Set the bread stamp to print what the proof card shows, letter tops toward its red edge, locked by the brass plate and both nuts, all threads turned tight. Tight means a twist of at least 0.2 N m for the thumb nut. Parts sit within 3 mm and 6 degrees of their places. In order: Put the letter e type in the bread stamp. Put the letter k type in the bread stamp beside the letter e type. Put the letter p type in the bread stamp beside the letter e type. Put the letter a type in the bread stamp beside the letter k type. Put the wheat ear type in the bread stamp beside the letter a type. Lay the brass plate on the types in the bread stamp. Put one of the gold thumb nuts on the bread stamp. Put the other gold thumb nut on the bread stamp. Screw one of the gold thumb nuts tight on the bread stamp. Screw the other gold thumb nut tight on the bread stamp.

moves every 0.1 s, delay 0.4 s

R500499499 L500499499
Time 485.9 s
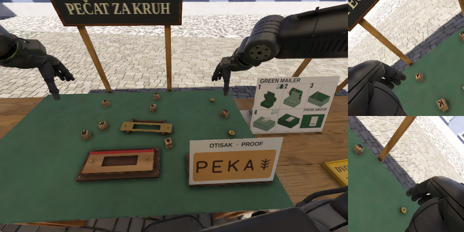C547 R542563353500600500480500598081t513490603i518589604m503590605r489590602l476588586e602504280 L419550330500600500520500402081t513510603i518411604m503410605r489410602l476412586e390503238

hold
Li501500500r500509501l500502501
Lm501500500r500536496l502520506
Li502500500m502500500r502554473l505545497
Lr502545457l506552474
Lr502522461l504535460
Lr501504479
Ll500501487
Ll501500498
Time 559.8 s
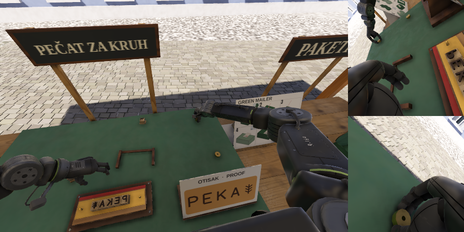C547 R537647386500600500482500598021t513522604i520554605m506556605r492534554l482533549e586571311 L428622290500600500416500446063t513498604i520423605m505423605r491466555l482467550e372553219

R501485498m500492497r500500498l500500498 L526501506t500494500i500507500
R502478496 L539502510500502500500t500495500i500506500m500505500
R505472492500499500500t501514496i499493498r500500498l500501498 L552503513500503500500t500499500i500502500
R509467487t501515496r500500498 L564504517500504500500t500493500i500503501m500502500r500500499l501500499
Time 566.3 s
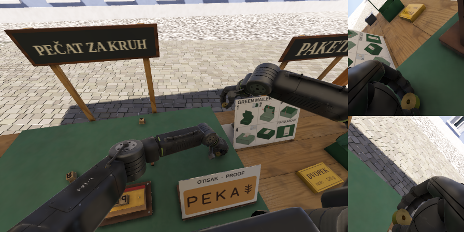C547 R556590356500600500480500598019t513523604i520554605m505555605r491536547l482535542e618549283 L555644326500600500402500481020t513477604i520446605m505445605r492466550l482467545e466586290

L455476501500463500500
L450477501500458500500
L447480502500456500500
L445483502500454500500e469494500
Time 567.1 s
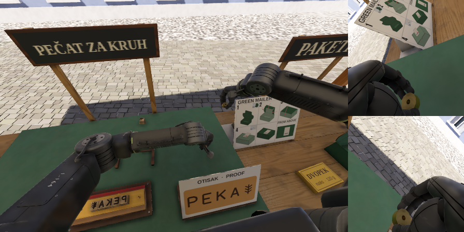C547 R556590356500600500480500598019t513523604i520554605m505555605r491536547l482535542e618549283 L533627327500600500433500426020t512477604i520446605m505445605r492465547l482465542e443584293

R477513492500493500500e495500509 L439495503499454501500e499411515
R468518489501489500500 L437496504499454502500e503419506
R459523486501482500500 L435497503499455502500e504436500
R451529484500476500500 L435500503499455502500e503449497
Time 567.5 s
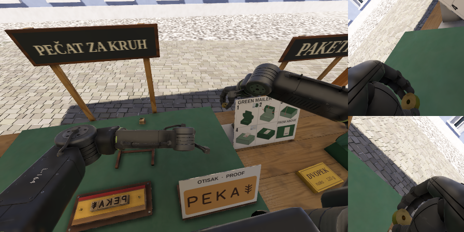C547 R556590356500600500480500598019t513523604i520554605m505555605r491536547l482535542e618549283 L515623327501600500479501402020t512477604i520446605m505445605r492465547l482465542e434573296

R447532482500471500500 L434502503499456501500e500459495
R445533482500468500500 L434505503499457501500e500464494
R445534482500467501500 L434506503500460501500e496474494
R445533482500467501500 L437507502500464502500e488488495
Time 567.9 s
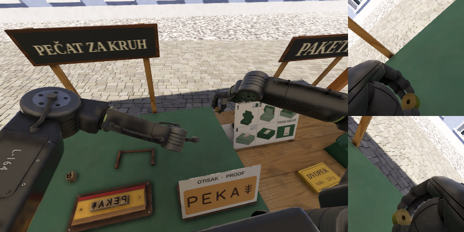C547 R547596353500600500469500595019t513523604i520554605m505555605r491536547l482535542e616549287 L495622328501600500530500405020t512477604i520446605m505445605r492465547l482465542e433546299

R448532483500470501500 L444507502500471502500e480498495
R451529484501474501500 L452508501499477501500e480505496
R457526486501480501500 L462507500499484501500
R464521487500485501500 L472505500499489501500
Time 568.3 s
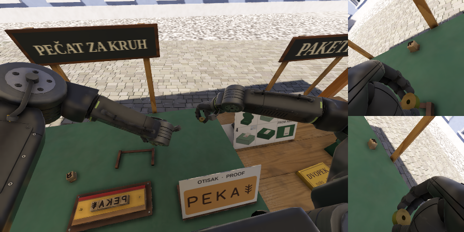C547 R530607348501600500439500579019t512523604i520554605m505555605r491536547l482535542e610552295 L474624329501600500571499430020t512477604i520446605m505445605r492465547l482465542e432534298

R472516490500490500500 L483503499
R480512492500494500500
R488507495
hold
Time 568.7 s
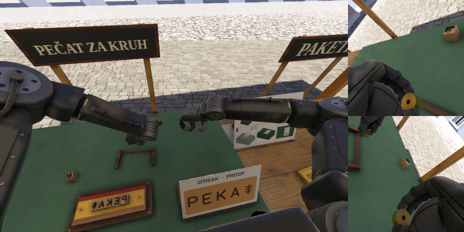C547 R514617343500600500417500556019t512523604i520554605m505555605r491536547l482535542e601557303 L458626330500600500588500453020t512477604i520446605m505445605r492465547l482465542e426534296

L500499499
Lt500484496r499499500
hold
hold
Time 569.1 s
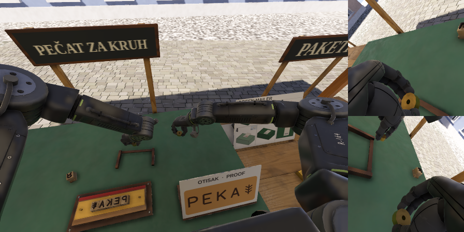C547 R506622340500600500412500548019t512523604i520554605m505555605r491536547l482535542e595559307 L453627330500600499591500458020t512477604i520446605m505445605r492465547l482465542e424534295

hold
Lt503483495i499508498
B496504500
B488511500
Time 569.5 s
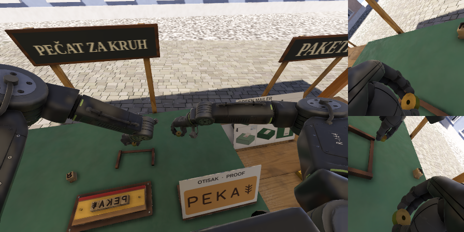C547 R505623340500600500412500548019t512523604i520554605m505555605r491536547l482535542e595560307 L453627330500600499591500458020t511478604i520446605m505445605r491464547l482465542e424534295

B478520500
L497498495501500499500 B469528500
B462536500
B457541499
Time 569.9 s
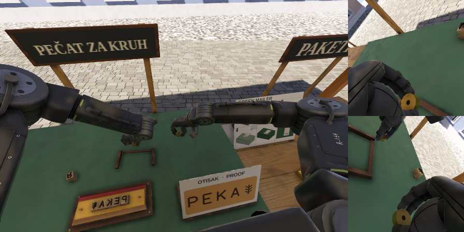C547 R505623340500600500412500548019t512523604i520554605m505555605r491536547l482535542e595560307 L453627330499600499591500458020t511477604i520446605m505445605r491464547l482465542e423534295

B453545499
B450546499
B449547500
B451546500
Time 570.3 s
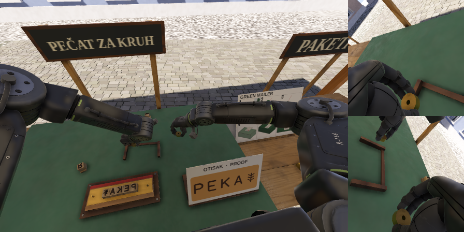C547 R505622339500600500412500548019t512523604i520554605m505555605r491536547l482535542e594560307 L453627329500600500591500458020t511477604i520446605m505445605r491464547l482465542e422534294

Lt504483495i498509497 B454543500
B459539499
B465533500
B472526500
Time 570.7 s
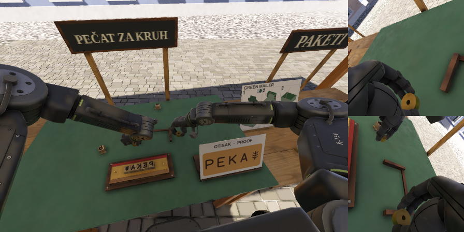C547 R505623340500600500412500548019t512523604i520554605m505555605r491536547l482535542e595560307 L454627330500600500591500458020t511477604i520446605m505445605r491464547l482465542e424534295

B481517500
B490509500
hold
R502500501t503518495i498491497
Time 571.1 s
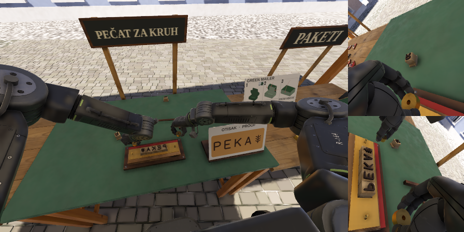C547 R506622341500600500412500548019t512523604i520554605m505555605r491536547l482535542e596560309 L454627330500600500591500458020t513478604i519446605m505445605r491464547l482465542e424535296

hold
hold
hold
hold
